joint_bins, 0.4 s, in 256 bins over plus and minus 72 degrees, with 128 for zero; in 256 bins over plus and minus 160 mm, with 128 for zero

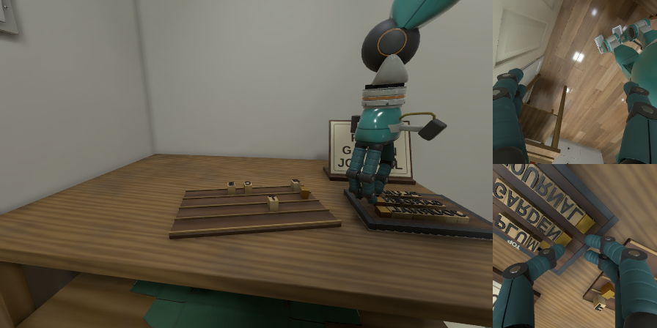R joints 22 138 -47 131 108 -36 -61, 253 -483 49, -3 -7 -100, 20 98 -8, 26, tips 0 -22 146, 12 21 147, -12 20 147. L joints -42 95 105 140 -47 109 -64, 194 339 275, 1 0 -100, -50 -87 -1, 126, tips 0 75 145, 12 -74 147, -12 -74 147. Torso joints 435. Base. Head -46 16. Camera 169 -67 199, 67 -69 -27, -72 -70 0

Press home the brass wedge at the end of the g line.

125 127 134 131 118 126 163 52 128 128 128 128 128 128 128 128 128 128 128 128 128 128 128 128 255 128 128 128 128 128 128 128 128 128 128 128 128 128 128 128
